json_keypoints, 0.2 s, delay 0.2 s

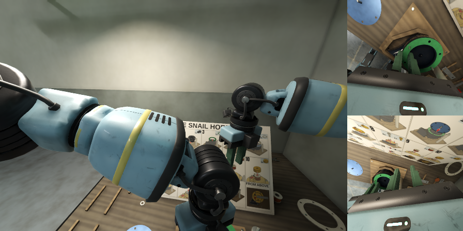R 542 -195 191, 0 0 -100, 35 -94 0, 28. L 384 -61 93, -1 1 -100, 35 -94 -1, 16. Base. Camera 220 0 464, 94 0 -34, 0 -100 0
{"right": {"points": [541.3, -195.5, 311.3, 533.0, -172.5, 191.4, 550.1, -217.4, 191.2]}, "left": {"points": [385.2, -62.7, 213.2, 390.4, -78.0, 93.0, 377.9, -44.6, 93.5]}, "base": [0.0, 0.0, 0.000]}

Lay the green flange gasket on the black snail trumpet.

{"right": {"points": [541.3, -195.7, 311.3, 533.1, -172.7, 191.4, 550.1, -217.6, 191.2]}, "left": {"points": [385.2, -62.7, 211.6, 389.5, -75.3, 91.4, 379.0, -47.4, 91.8]}, "base": [0.0, 0.2, 0.000]}
